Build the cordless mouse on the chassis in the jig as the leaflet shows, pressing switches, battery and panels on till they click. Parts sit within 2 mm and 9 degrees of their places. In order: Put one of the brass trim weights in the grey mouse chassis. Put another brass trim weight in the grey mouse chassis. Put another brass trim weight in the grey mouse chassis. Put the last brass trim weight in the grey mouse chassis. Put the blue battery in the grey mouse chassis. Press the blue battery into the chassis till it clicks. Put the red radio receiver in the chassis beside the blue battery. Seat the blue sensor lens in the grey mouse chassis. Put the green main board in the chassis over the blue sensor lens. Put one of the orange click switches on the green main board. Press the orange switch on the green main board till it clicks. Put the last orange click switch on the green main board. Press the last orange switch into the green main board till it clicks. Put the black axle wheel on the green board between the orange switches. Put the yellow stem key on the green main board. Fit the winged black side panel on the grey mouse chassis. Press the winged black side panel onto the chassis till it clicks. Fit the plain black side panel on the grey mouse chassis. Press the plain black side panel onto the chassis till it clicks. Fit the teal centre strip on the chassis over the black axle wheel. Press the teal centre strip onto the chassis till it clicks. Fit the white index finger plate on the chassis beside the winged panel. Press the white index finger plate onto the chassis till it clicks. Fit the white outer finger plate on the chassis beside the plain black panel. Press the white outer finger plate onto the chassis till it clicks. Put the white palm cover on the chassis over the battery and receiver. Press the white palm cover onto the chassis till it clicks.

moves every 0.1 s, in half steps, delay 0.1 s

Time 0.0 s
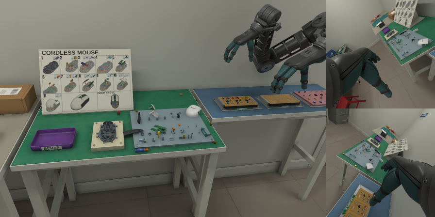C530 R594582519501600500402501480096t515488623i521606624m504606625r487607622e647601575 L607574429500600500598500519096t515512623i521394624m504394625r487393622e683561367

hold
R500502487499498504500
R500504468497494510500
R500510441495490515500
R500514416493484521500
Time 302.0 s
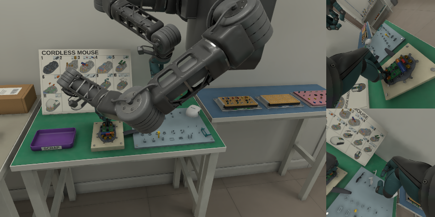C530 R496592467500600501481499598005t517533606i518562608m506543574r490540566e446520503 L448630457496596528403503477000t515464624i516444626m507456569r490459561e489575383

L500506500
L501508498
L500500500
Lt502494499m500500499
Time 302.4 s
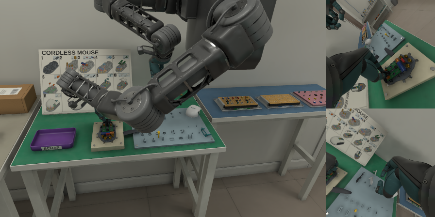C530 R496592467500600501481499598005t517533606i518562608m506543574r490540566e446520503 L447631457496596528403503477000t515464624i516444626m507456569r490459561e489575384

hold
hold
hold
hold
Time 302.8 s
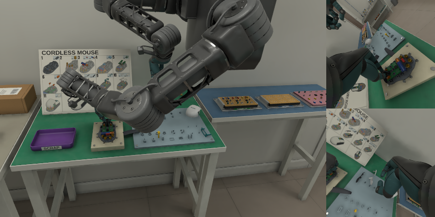C530 R496592467500600501481499598005t517533606i518562608m506543574r490540566e446521503 L447631457496596528403503477000t516464625i516444626m507456568r490459561e489575384

hold
L502498501
L502496501
L503496499501506496500
L501496498501510496500
L500498500501508496500
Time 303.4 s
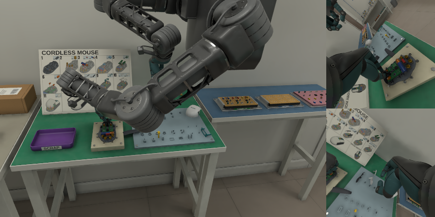C530 R496592467500600501481499598005t517533606i518562608m506543574r490540566e446520503 L448630457498596528402504480000t516464625i516444626m507456568r490459561e489575384

hold
L500500500
hold
hold
hold
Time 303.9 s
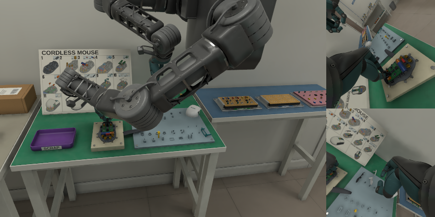C530 R496592467500600501481499598005t517533606i518562608m506543574r490540566e446520503 L448630457500596529402506482000t516464625i516444626m507456568r490459561e488575385

hold
L498502499
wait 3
L500500500499502502500
hold
L500500500499504502500
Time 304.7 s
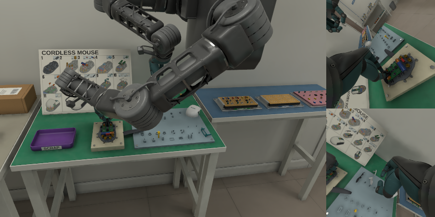C530 R496592467500600501481499598005t517533606i518562608m506543574r490540566e446520503 L448630457500596529402505482000t516464625i516444626m507456568r490459561e488575385

L500504500
L500506500
L500510500
L500510500
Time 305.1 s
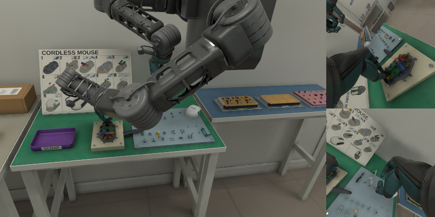C530 R496592467500600501481499598005t517533606i518562608m506543574r490540566e446521503 L448631457500596528401504484000t516464625i516444626m507456568r490459561e488575386

L500510500
L500510500
L500508500
L500506500
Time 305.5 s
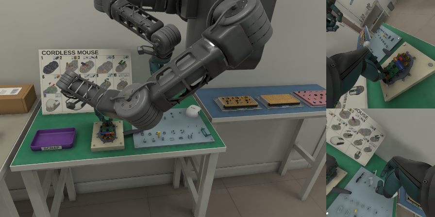C530 R496592467500600501481499598005t517533606i518562608m506543574r490540566e446520503 L448633457500596528401504484000t516464625i516444626m507456568r490459561e488575386

L500500500
hold
hold
hold
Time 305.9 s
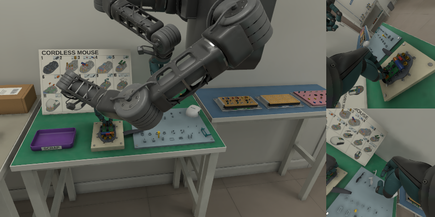C530 R496592467500600501481499598005t517533606i518562608m506543574r490540566e446521503 L448633457499596528401504484000t515464625i516444626m507456568r490459561e488575386

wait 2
Lt501496499i501505499
Lt500498500i500502500
Lt500501500i500499500
Lt500503500i500497500
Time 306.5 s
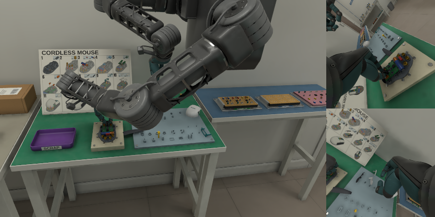C530 R496592467500600501481499598005t517533606i518562608m506543574r490540566e446520503 L448633457500596528401504484000t515464625i516444626m507456568r490459561e488575386

Lt500504499i499496499
Lt500503500
hold
Lt500499500m500500502r500500502
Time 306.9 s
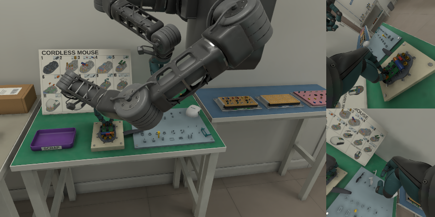C530 R496592467500600501481499598005t517533606i518562608m506543574r490540566e446521503 L448633457500596528401504484004t515468624i516441626m507456568r490459561e488575386

Lt500498500r500501503
L500492500i500501500m500499503r500501504
L500484500i500501500m500500502r500501503
L498472499t500499500m500500502e491486489
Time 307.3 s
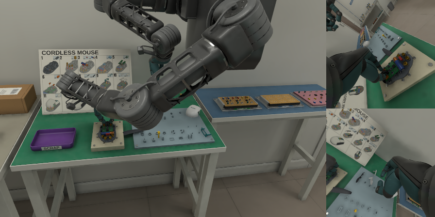C530 R496592467500600501481499598005t517533606i518562608m506543574r490540566e446521503 L448633457500596528401504484003t515467625i515440626m507456570r490459564e488575386

L498466499m499500502r500500501e486476485
L499474497m499500502r500500501e487480488
Lm500500502
L502500501
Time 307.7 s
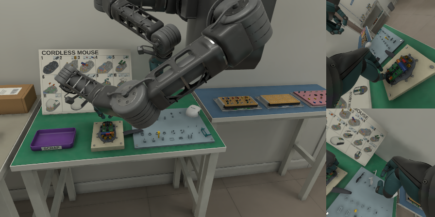C530 R496592467500600501481499598005t517533606i518562608m506543574r490540566e446520503 L447627457499596528401504484002t515466625i516441626m506456572r490460565e486572384

Lm500500501
hold
L511490497500496500500t500503500i500497500
L538470493498486499500
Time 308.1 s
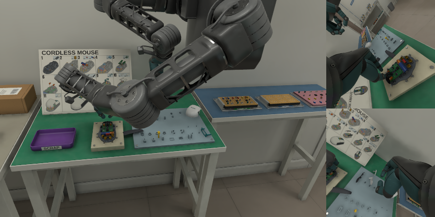C530 R496592467500600501481499598005t517533606i518562608m506543574r490540566e446520503 L447627457499596528401504484002t515466625i516441626m506456574r490460566e486572384

L574460484497480501500
L612466477497478501500
L637484472499478502500
L646500471500480500500e587522404
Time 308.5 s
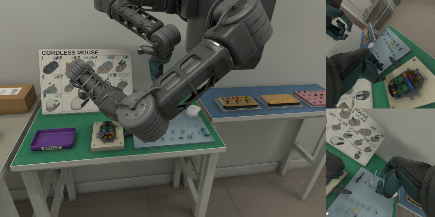C530 R496592467500600500481500598005t517533606i518562608m506543574r490540566e446520504 L460621454495596526404503473006t515469625i516438626m506456574r490460566e493575371

L646514471500480500500
L641528473500480500500
L622542478501480503500
L586550486501482503500
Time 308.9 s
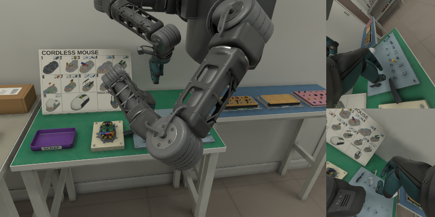C530 R496592467500600500481500598005t517533606i518562608m506543574r490540566e446521504 L489623448490597524409501459006t515469625i516438626m506456574r490460566e512579353

L547544492500486500500
L518526497500492500500
hold
hold
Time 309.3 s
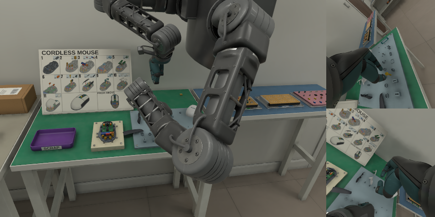C530 R496592467500600501481500598005t517533606i518562608m506543574r490540566e446521504 L501631446487596523414500450006t515469625i516438626m506456574r490460566e524580347

hold
L498510499500504500500
L501522498500506500500
L501528498500508500500
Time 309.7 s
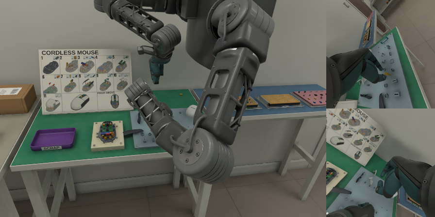C530 R496592467500600501481499598005t517533606i518562608m506543574r490540566e446521504 L501632446487596523413500450006t515469625i516438626m506456574r490460566e524580347

L500526500500506500500
L500516500500504500500
L500506500
hold
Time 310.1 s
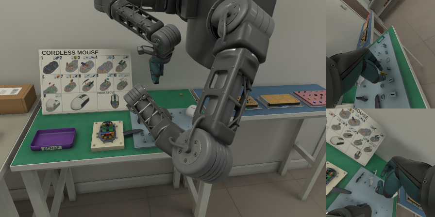C530 R496592467500600501481499598005t517533606i518562608m506543574r490540566e446521503 L501637446488596524411500454006t515469625i516438626m506456574r490460566e524581348

hold
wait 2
Lt500493500i500506500
hold
Lt500493500i501506500
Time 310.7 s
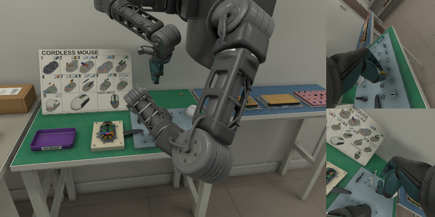C530 R496592467500600501481499598005t517533606i518562608m506543574r490540566e446521504 L501637445488596524411500454003t515466625i516440626m506456574r490460566e524581348

Lt500494499i501507499
Li501505498
Li501506498m500500497r500500498
Lt501495498r500500497
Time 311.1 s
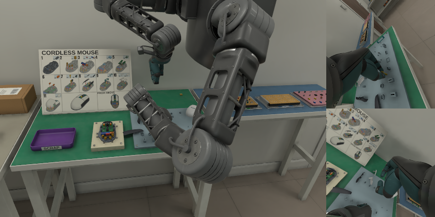C530 R496592467500600501481499598005t517533606i518562608m506543574r490540566e446521504 L501637445488596524411500454000t515463625i516444626m506456574r490460566e524581348

Lm500500497
Lm500500497r500500497
hold
hold
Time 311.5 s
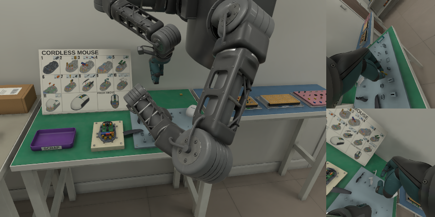C530 R496592467500600501481499598005t517533606i518562608m506543574r490540566e446521504 L501637445488596524411500454000t515463625i516444626m506456570r490460562e524581348

R498500499506516502500e502492494
R494502500513534504500e504474489 Lm500500499r500499499
R480508502518550508500
R467512506522558511500e501492504
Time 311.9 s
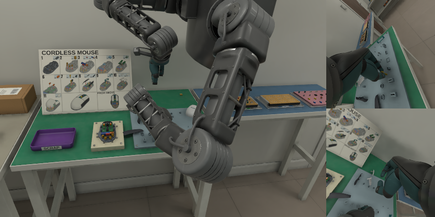C530 R495592467499600507496493600005t517533606i518562608m506543574r490540566e446519502 L501637445488596524411500454000t515463625i516444626m506456569r490459561e524581348

R452516512522562516500
R439518514524562518500
R427524519522562522500
R416528521520562523500e493504534
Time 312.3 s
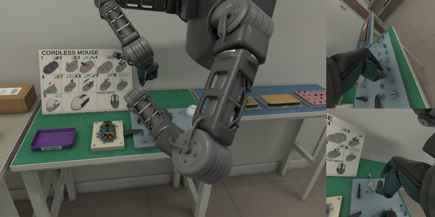C530 R484596470494597524539480590005t517533606i518562608m506543574r490540566e446518505 L501637445488596524411500454000t515463625i516444626m506456568r490459561e524582348

R407532523519560527500e493506534
R400534525518558529500e494516538 L500498500
R397536528519558531500e495520534 L500486500
R392536529519556533500e497516529 L494468500500502500500
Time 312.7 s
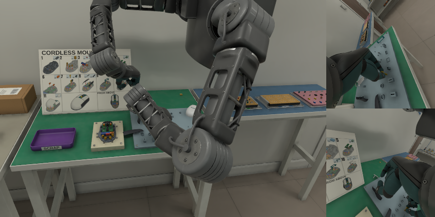C530 R465602475490591541576481562005t517533606i518562608m506543574r490540566e444520512 L501637445488596524411500454000t515463625i516444626m506456568r490459561e524581348

R388536529518554537500e499506516 L461442504500508500500
R386540529514552540500e498514508 L424434509500514500500
R385538531514552542500e499514504 L393442514500516500500
R388538529515550545500e499524502 L378462516500516500500e445498529
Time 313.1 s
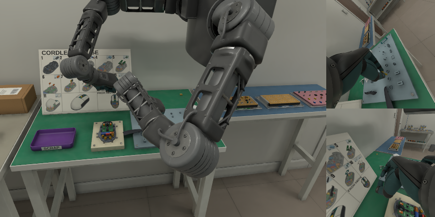C530 R443610482486582556596498527005t517533606i518562608m506543574r490540566e444524516 L492625447489596525408500460000t515463625i516444626m506456568r490459561e517579350

R393538527515548547500e501538504 L371480516500514500500e417484562
R400536525514546549500e503540503 L371492518498514499500
R404534526513544552500e503534499 L366508518498514499500
R411530522511540552500e503532497 L375520517500514500500
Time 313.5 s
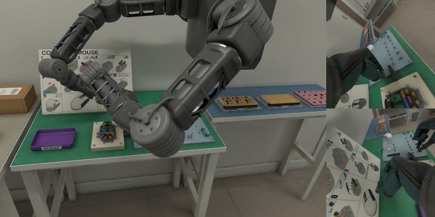C530 R421617488483569570596529495005t517533606i518562608m506543574r490540566e444531516 L466622450492596526405501469000t515463625i516444626m506456568r490459561e500576362

R432526516509532545500e503526497 L407534510500512500500
R455520509506522533500 L441540506499512502500
R479510502503510518500 L472530502
R494504498
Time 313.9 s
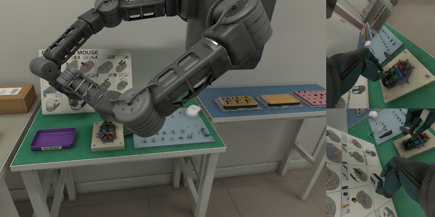C530 R409621492481560578582553479005t517533606i518562608m506543574r490540566e445536515 L450627452495596527403502477000t515463625i516444626m506456568r490459561e489573376

hold
hold
hold
L501502498
L501504498
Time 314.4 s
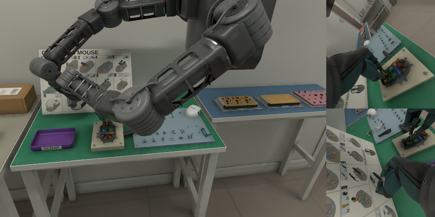C530 R408621491480559578581555479005t517533606i518562608m506543574r490540566e445536515 L448629452495596527402501478000t515463625i516444626m506456568r490459561e489573378

L501504498501502498500
Lt502495498
hold
L500504500
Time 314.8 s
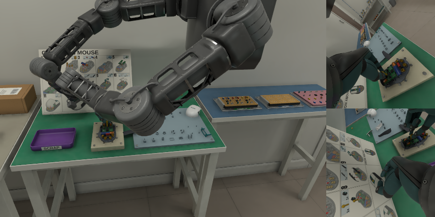C530 R408621491480559578581555479005t517533606i518562608m506543574r490540566e445536515 L448629452496596527402502479000t515463625i516444626m506456568r490459561e489573378

L501508498
L500510500
L500510500
L500498500
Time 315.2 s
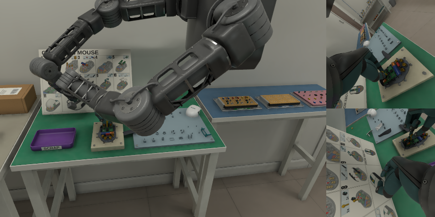C530 R408621491480559578581555479005t517533606i518562608m506543574r490540566e445536515 L448630452496596527402502479000t516463624i516444626m506456568r490459561e489573378

hold
L500496500
hold
hold
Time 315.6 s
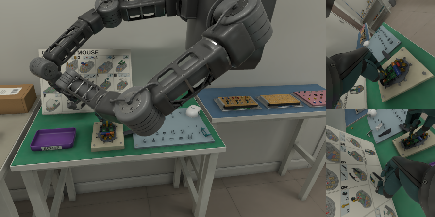C530 R408621491480559578581555479005t517533606i518562608m506543574r490540566e445536515 L448630452496596527402501479000t517463624i516444626m506456568r490459561e489573378

hold
L500498500
L500496500t500496499
L497496501503498497500
L497498501505498491500
hold
